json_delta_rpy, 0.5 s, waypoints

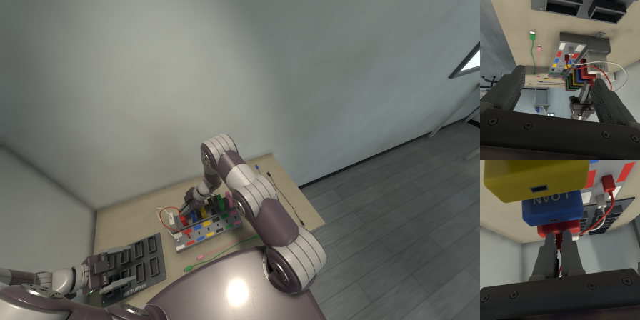R 454 68 130, 0 72 -70, -100 -1 -2, 11. L 298 281 192, 16 -67 -73, 99 8 13, 94. Base. Camera 13 -29 910, 61 -26 -75, -39 -92 0

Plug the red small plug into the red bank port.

{"right": {"position": {"x": -1.6, "y": 0.3, "z": -8.7}, "rotation": {"roll": -0.7, "pitch": 0.2, "yaw": -0.1}, "grip": 0.06}, "left": {"position": {"x": 0.1, "y": -0.2, "z": 0.1}}, "base": {"forward": 0.1, "left": 0.1, "turn_left": 0.0}}
